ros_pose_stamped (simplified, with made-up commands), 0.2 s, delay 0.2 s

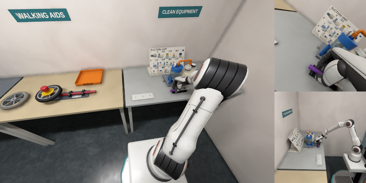R 591 -322 30, -1 0 -100, 100 0 -1, 13, tips 21 49 177, 34 83 178, 9 83 178, -14 57 91, -30 56 82. Base. Camera 20 144 691, 67 -9 -74, -14 -99 0
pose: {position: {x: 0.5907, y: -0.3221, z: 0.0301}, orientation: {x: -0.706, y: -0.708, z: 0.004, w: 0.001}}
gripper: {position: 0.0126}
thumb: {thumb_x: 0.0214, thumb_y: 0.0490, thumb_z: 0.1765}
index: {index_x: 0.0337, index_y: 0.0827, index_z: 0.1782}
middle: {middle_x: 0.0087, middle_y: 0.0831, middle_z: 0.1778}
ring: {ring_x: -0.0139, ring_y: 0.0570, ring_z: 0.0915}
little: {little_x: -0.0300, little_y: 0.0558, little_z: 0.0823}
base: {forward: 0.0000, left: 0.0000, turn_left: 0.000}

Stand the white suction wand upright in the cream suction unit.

pose: {position: {x: 0.5908, y: -0.3221, z: 0.0494}, orientation: {x: -0.709, y: -0.705, z: -0.002, w: 0.000}}
gripper: {position: 0.0006}
thumb: {thumb_x: 0.0234, thumb_y: 0.0717, thumb_z: 0.1690}
index: {index_x: 0.0318, index_y: 0.0714, index_z: 0.1745}
middle: {middle_x: 0.0080, middle_y: 0.0731, middle_z: 0.1731}
ring: {ring_x: -0.0138, ring_y: 0.0570, ring_z: 0.0853}
little: {little_x: -0.0298, little_y: 0.0576, little_z: 0.0770}
base: {forward: 0.0000, left: -0.0001, turn_left: 0.000}
